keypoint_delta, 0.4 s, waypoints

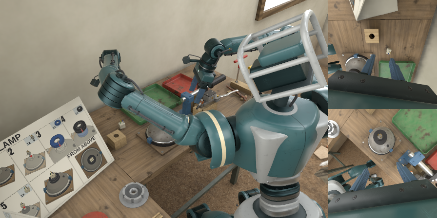R 125 649 953, -29 96 -4, -15 -1 99, 78. L -202 696 960, 0 100 0, -48 0 88, 40. Base. Camera 874, 0 61 80, 100 0 0

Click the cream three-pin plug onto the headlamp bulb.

R570462506549509506549510506 L502579538500500502501501502 B500500500
